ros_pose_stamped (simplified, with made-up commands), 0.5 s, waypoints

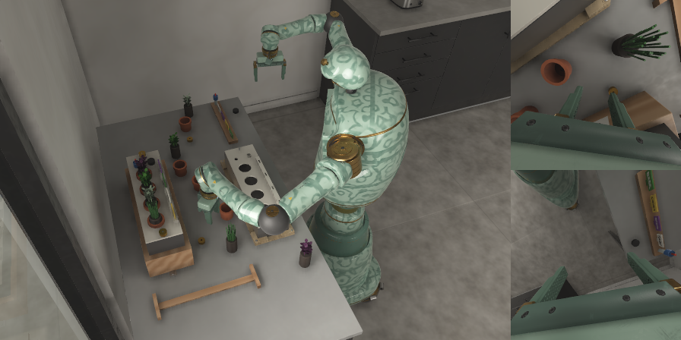R 398 -386 223, 0 0 -100, 95 30 0, 110. L 490 330 108, -1 1 -100, 23 97 1, 48. Base. Camera 159 1329 1438, 12 -68 -72, -98 -17 0
right_pose: {position: {x: 0.3984, y: -0.3862, z: 0.2232}, orientation: {x: -0.590, y: -0.808, z: 0.002, w: 0.001}}
right_gripper: {position: 0.1100}
left_pose: {position: {x: 0.4900, y: 0.3299, z: 0.1083}, orientation: {x: -0.115, y: -0.993, z: -0.005, w: 0.008}}
left_gripper: {position: 0.0476}
base: {forward: 0.0000, left: 0.0000, turn_left: 0.000}

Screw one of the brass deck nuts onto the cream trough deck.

right_pose: {position: {x: 0.3983, y: -0.3860, z: 0.2233}, orientation: {x: -0.590, y: -0.808, z: 0.002, w: 0.001}}
left_pose: {position: {x: 0.5222, y: 0.3789, z: 0.0775}, orientation: {x: 0.213, y: -0.977, z: -0.006, w: 0.003}}
